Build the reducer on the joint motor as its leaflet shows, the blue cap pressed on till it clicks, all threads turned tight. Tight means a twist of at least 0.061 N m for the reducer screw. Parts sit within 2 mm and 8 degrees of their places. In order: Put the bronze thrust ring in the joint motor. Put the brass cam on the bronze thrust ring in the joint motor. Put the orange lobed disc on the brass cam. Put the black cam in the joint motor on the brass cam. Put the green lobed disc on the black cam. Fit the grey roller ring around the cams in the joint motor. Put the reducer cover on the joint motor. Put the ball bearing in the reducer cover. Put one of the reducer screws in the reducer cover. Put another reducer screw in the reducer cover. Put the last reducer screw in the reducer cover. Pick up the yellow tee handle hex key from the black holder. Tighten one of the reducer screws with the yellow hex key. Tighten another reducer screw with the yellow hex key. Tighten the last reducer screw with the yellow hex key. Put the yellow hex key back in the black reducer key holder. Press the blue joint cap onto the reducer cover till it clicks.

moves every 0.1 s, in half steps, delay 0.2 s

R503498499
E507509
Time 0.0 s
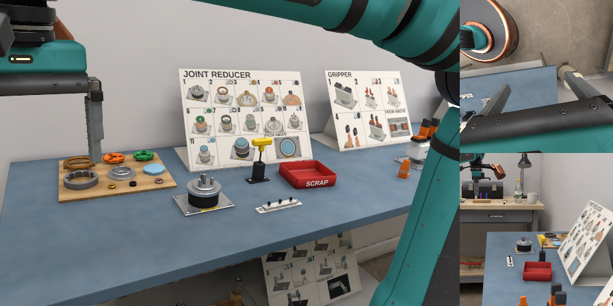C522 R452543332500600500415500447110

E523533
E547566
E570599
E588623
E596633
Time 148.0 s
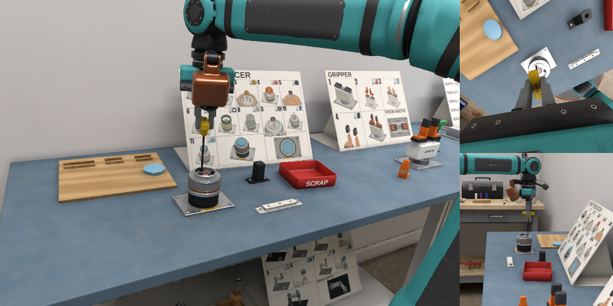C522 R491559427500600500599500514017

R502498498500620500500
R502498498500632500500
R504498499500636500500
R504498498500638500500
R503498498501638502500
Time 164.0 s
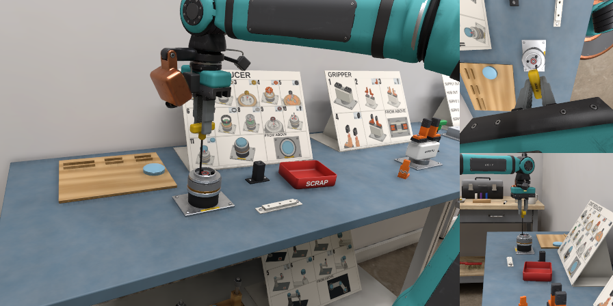C522 R491558419500600500549500413017

R500498498502630500500
R500498498502630500500
R502498498500632500500
R502496499501632502500
R502496499501632502500
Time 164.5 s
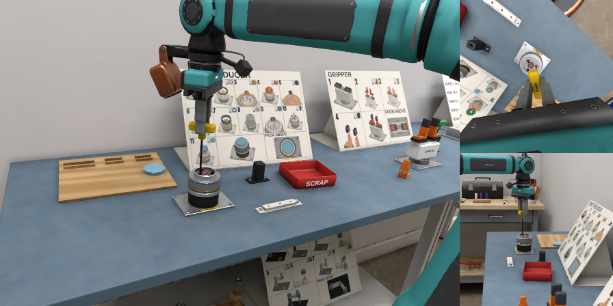C522 R491558419501600500448500415017

R501496499500632500500
R501496498500632500500
R500496500500632500500
R500496498500632500500
R502496500500632500500
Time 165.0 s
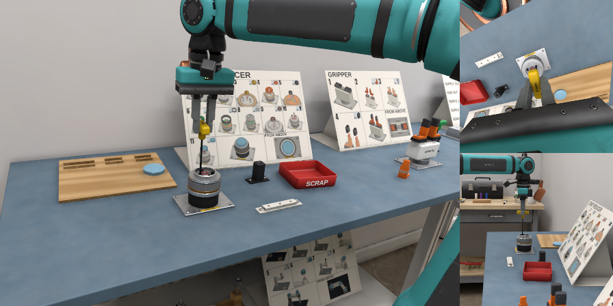C522 R491558419500600500400500495017

R502496500500632500500
R502496499501632502500
R502496499500630500500
R501496499500630500500
R501496498500632500500
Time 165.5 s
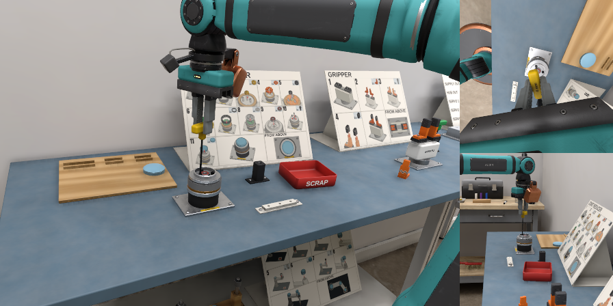C522 R491558419500600500432500573017

R503496499502632501500
R502496499502628501500
R502496498500606500500
R502496500500580500500
R502496499500546500500
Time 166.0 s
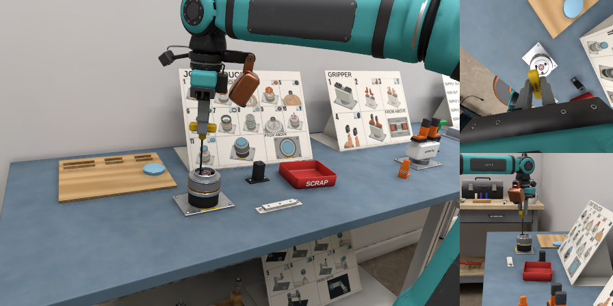C522 R491558419500600500520500598017

hold
hold
hold
hold
R502488499500486500500
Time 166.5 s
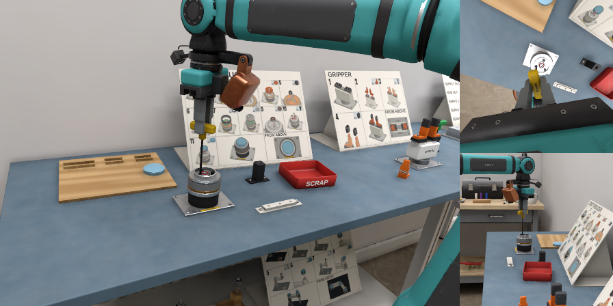C522 R491558419500600500546500589017

R502480499500468500500
R502480499500432500500
R501490497500398500500
R499496498500376500500
R500498498502366500500
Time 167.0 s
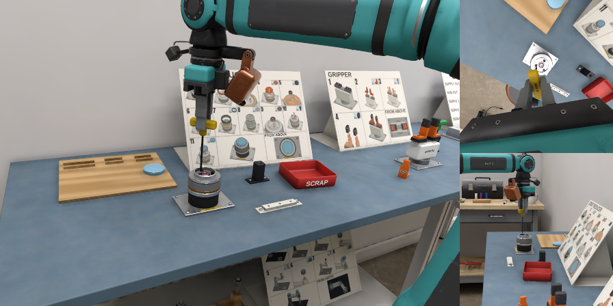C522 R491556419500600499505501600017

R500498498502364502500
R500500498500362502500
R501500498500362500500
R501498498500362500500
R502498499500364500500
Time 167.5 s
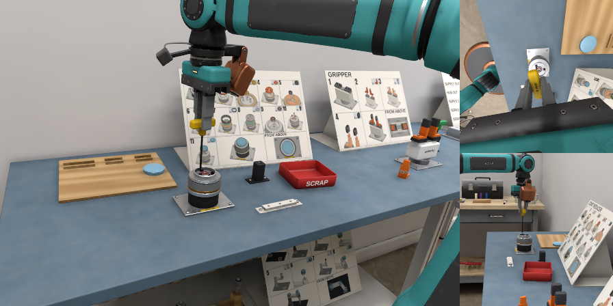C522 R491556419500600500425500566017

R502498499500364500500
R501498497500362500500
R502498498500362502500
R502498498500362502500
R502498499499362502500
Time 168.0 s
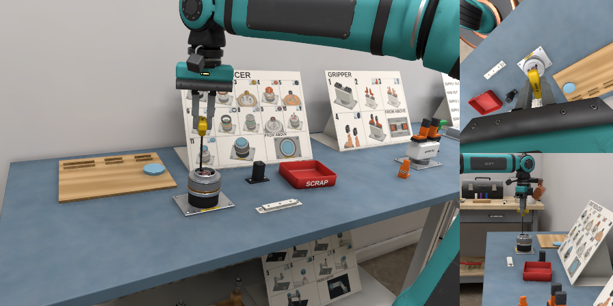C522 R491556419500600500408500462017

R503500499500362500500
R503500497500362500500
R503498498500364500500
R504498498500364500500
R502498499500362500500
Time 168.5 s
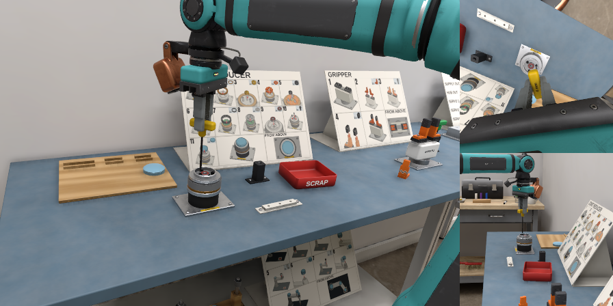C522 R491556419500600500474500404017

R502498500498362500500
R502498498498362500500
R503498499498362499500
R501498498500362500500
R501500499500362500500
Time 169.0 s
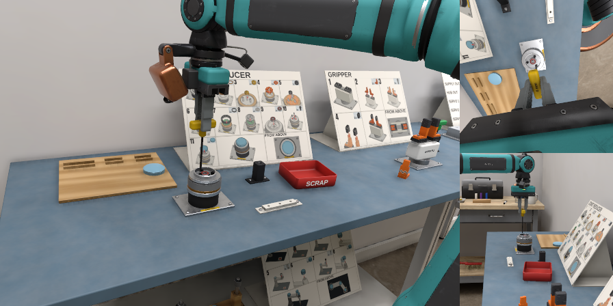C522 R491556419500600500568500427017

R502500499500362500500
R502498499500370500500
R502498500500408500500
R502498500500450500500
R502498498
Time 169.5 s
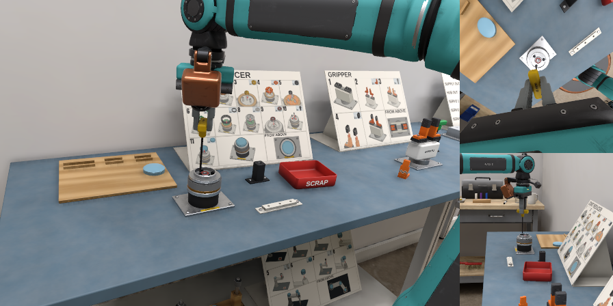C522 R491557419500600500599500512017

hold
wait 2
R502500500
hold
R502502500
R502504498
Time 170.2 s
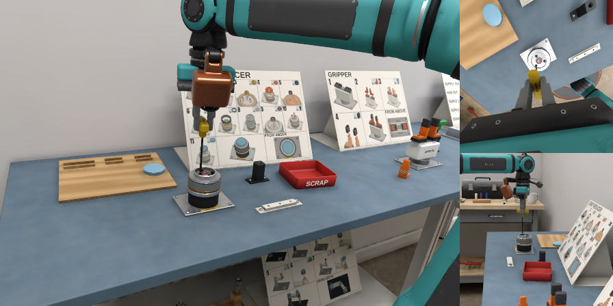C522 R491557419500600500598500520017

R502504498
R502504498500506500500
R500502498500544500500
R500500498500588500500
R502500498502620500500
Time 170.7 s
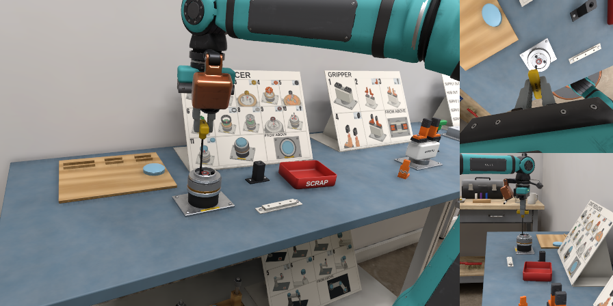C522 R491558419500600500598500517017

R502498498502632500500
R502498498502634500500
R502498499500636500500
R502498499500636500500
R501498499501638501500
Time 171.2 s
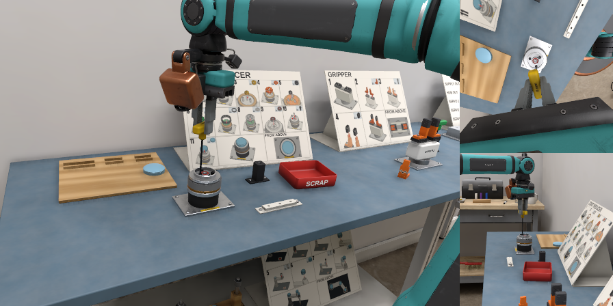C522 R491558419500600500577500436017

R501498498503636499500
R503498499502636501500
R502498500502636500500
R502498500502636500500
R502498500502636500500
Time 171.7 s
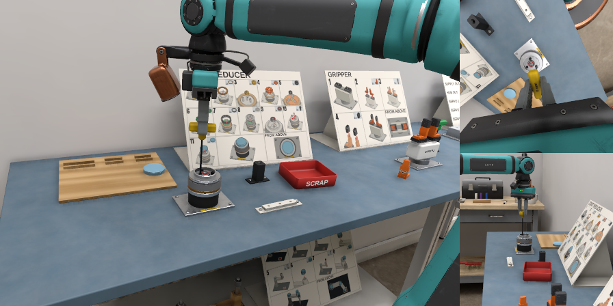C522 R491558419500600500487500401017

R502498499502636499500
R502498499503636500500
R501498499503636500500
R502498501503636499500
R502498501500638500500
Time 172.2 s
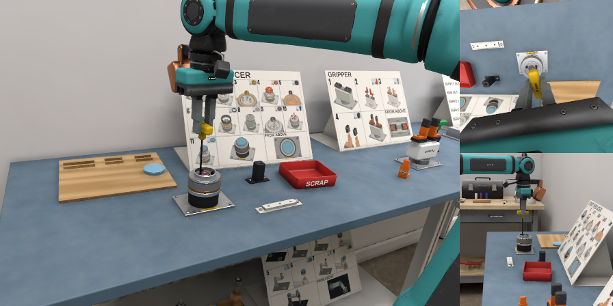C522 R491558419500600500409500458017

R502498500500638500500
R502498500502638500500
R502498499502636499500
R502498499502636499500
R503498500503636500500
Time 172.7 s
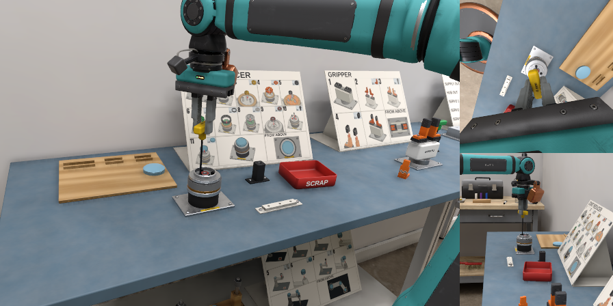C522 R491558419500600500416500554017

R503498500503636500500
R503498499502636501500
R502498501502632501500
R502498500500610500500
R502498500500582500500
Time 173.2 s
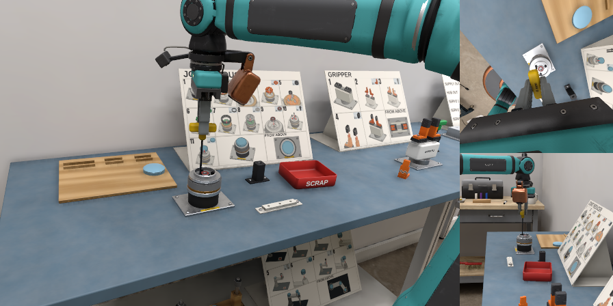C522 R491558419500600500500500600017

R502498499502548499500
hold
hold
hold
hold
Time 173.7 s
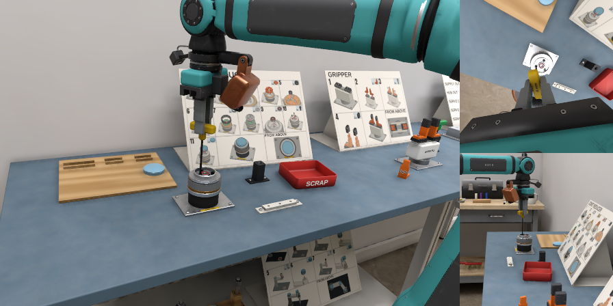C522 R491558419501600500546499589017

R503488501500486500500
R502482499500468500500
R502482499500432500500
R501488497500398500500
R500494500500376500500
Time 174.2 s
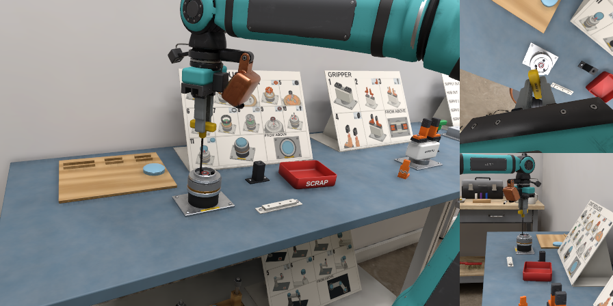C522 R491556419501600500523500597017

R500498500500368500500
R500498498500364500500
R500500498500362500500
R501498498500362500500
R501498498500362500500
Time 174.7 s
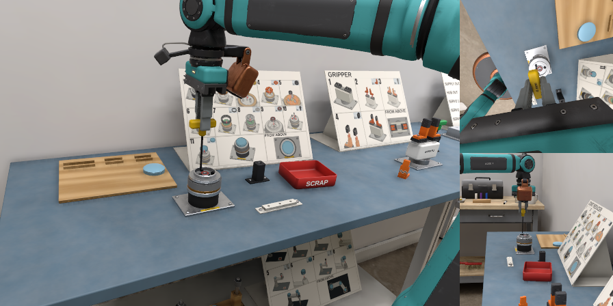C522 R491556419501600500440500580017

R502498499500362500500
R502498499500362500500
R501500497498364501500
R502500498498364502500
R502500498500364502500
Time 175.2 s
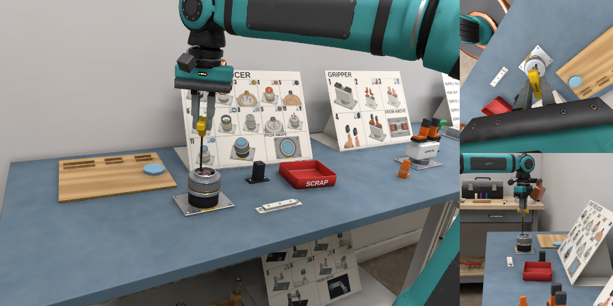C522 R491556419501600500402501481017

R502498499499362502500
R504498497500362500500
R503498497500362500500
R503498498500362500500
R504498498500362500500
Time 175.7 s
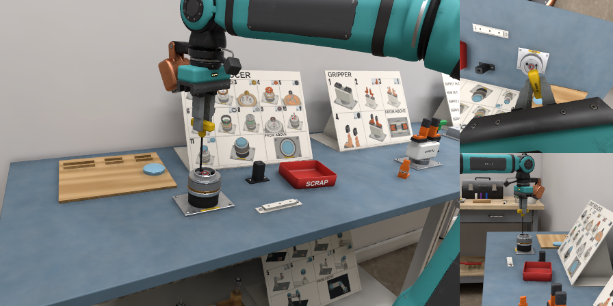C522 R491557419500600500464500407017

R504498499500362500500
R502498500498364500500
R502498498498364500500
R503498499498362499500
R503498499500362500500
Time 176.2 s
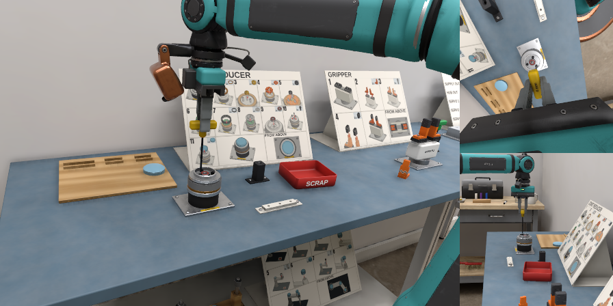C522 R491557419500600500551500414017

R503498500500362500500
R502500499500362500500
R502500499500370500500
R502498500500408500500
R502498500500450500500
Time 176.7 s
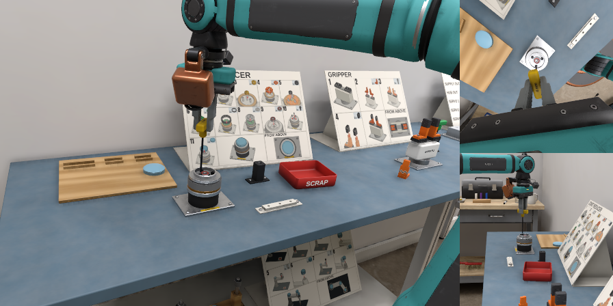C522 R491557419500600500600500498017

hold
R500498498
hold
hold
hold
R502502498
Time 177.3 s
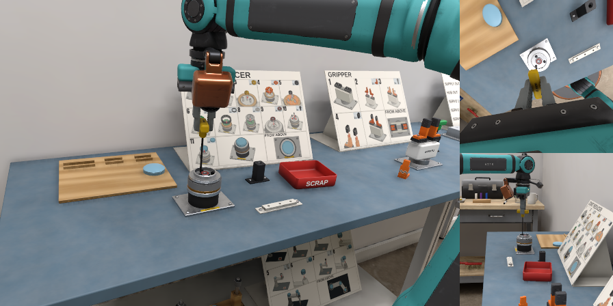C522 R491557419500600500598500520017

R502504498
R502506498
R502504498502506500500
R502502498502544500500
R502500498500586500500
R502500498500618500500
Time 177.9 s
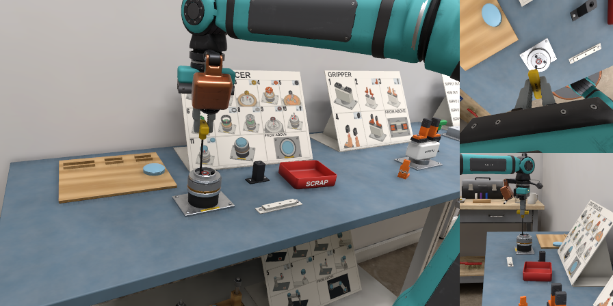C522 R491558419500600500599500517017

R502500498500632500500
R502500498502636500500
R502500499502638499500
R502500499500636500500
R501500499500636500500
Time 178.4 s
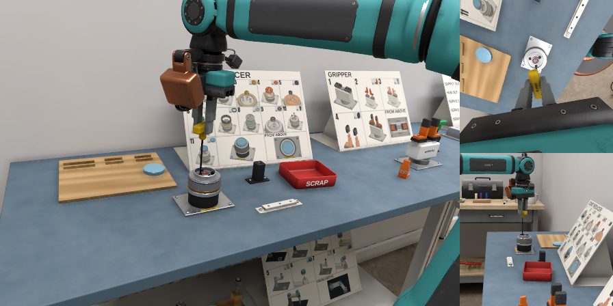C522 R491558419500600500577500436017

R501498498500636500500
R503498499501638498500
R502498498500638500500
R502498500502636500500
R502498500502636500500
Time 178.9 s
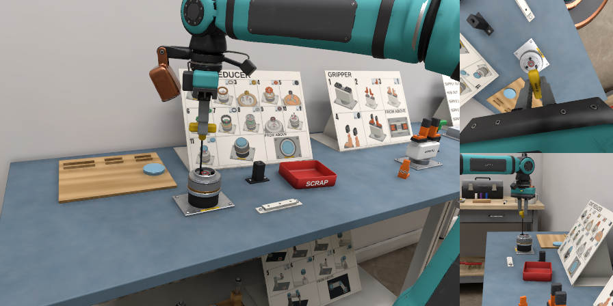C522 R491558419500600500486500401017

R502498499501636497500
R502498499502636499500
R501498499501636499500
R503498499501636498500
R502498501501636498500
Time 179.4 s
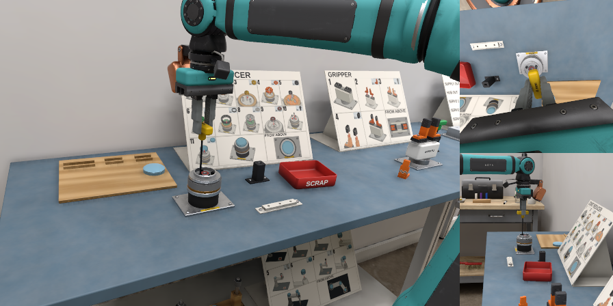C522 R491558419500600500409500458017

R502498500500636498500
R502498500502636498500
R502498499502636499500
R504498498502638499500
R503498500502638499500
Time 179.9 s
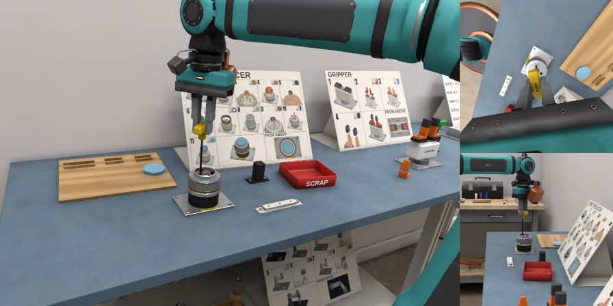C522 R491558419500600500416500554017

R503498500501638498500
R503498499501636498500
R502498499502632501500
R504498498502610500500
R504498500502580500500
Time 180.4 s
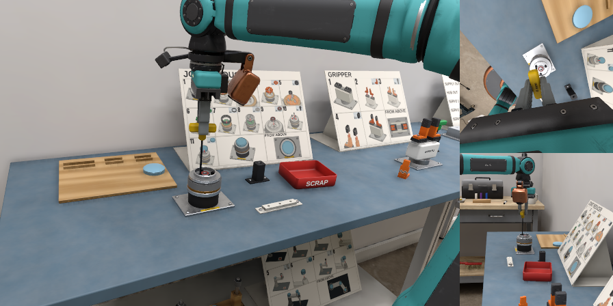C522 R491558419501600500501500600017

R502498499500546500500
hold
R502498499502508499500
R502498499502502499500
hold
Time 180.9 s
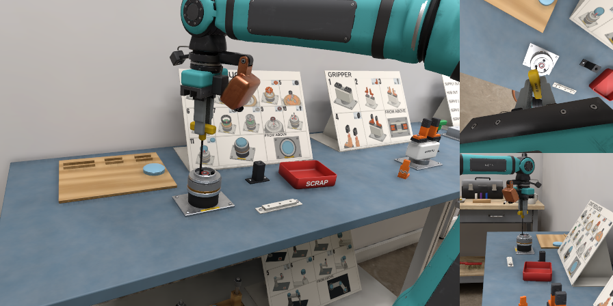C522 R491558419500600500545500589017

hold
R503488501500486500500
R503482501500468500500
R502480499502432499500
R501488497500398500500
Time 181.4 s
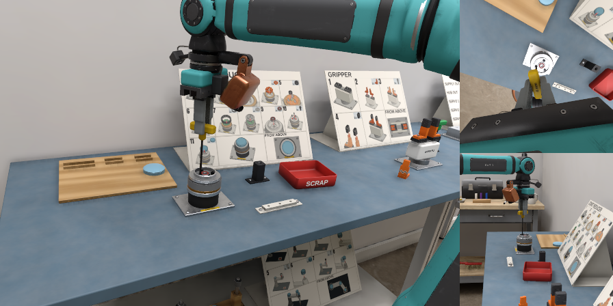C522 R491557419500600500539500592017

R501496497500376500500
R502498500500368500500
R500498500500364500500
R500498498500362500500
R501498498500362500500
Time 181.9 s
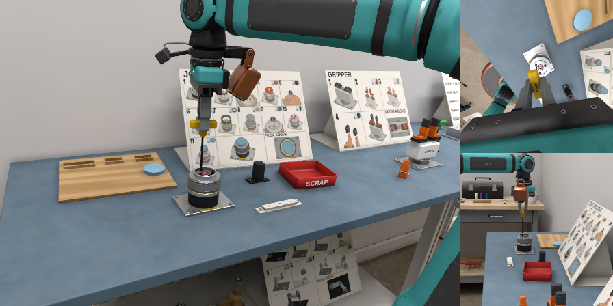C522 R491556419501600500457500590017

R501500498500362500500
R502498499500362500500
R502498499500362500500
R501498497498364501500
R502498498498364500500
